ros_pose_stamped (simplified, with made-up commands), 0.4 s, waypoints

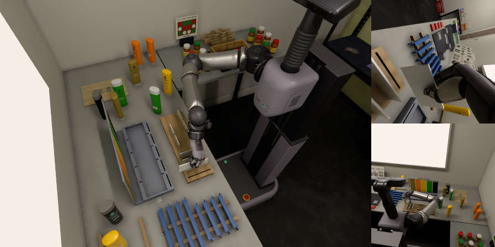R 474 87 111, 40 1 -92, 0 100 1, 0, tips 13 35 104, 19 45 105, 6 45 105, -9 35 49. Base. Camera 677 472 955, -24 -55 -80, -92 39 1
pose: {position: {x: 0.4736, y: 0.0871, z: 0.1111}, orientation: {x: -0.001, y: 0.979, z: 0.005, w: 0.203}}
gripper: {position: 0.0000}
thumb: {thumb_x: 0.0125, thumb_y: 0.0348, thumb_z: 0.1040}
index: {index_x: 0.0187, index_y: 0.0451, index_z: 0.1049}
middle: {middle_x: 0.0056, middle_y: 0.0450, middle_z: 0.1050}
ring: {ring_x: -0.0086, ring_y: 0.0346, ring_z: 0.0491}
base: {forward: 0.0000, left: 0.0000, turn_left: 0.000}

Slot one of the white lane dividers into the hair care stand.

pose: {position: {x: 0.5845, y: 0.0542, z: 0.1155}, orientation: {x: -0.005, y: 0.975, z: 0.027, w: 0.221}}
thumb: {thumb_x: 0.0174, thumb_y: 0.0679, thumb_z: 0.0839}
index: {index_x: 0.0160, index_y: 0.0282, index_z: 0.0962}
middle: {middle_x: 0.0034, middle_y: 0.0274, middle_z: 0.0940}
ring: {ring_x: -0.0086, ring_y: 0.0351, ring_z: 0.0480}
base: {forward: 0.0001, left: 0.0000, turn_left: 0.000}
